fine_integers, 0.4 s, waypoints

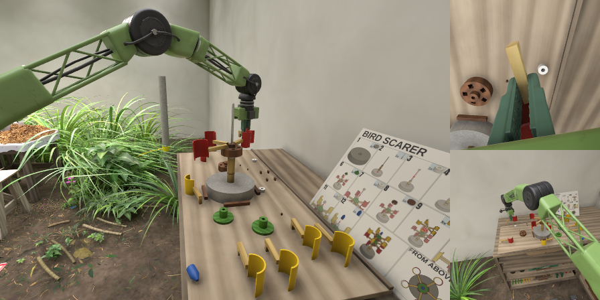R 1105 65 131, 0 0 -100, 100 -5 0, 11. Base. Camera 433 -738 413, 54 78 -32, 83 -56 3
110522,6545,13150,-22746,-21633,-56,1068,0,0,0

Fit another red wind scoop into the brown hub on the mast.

105489,-6898,21720,-18253,-25573,-15,0,-2,6,-2
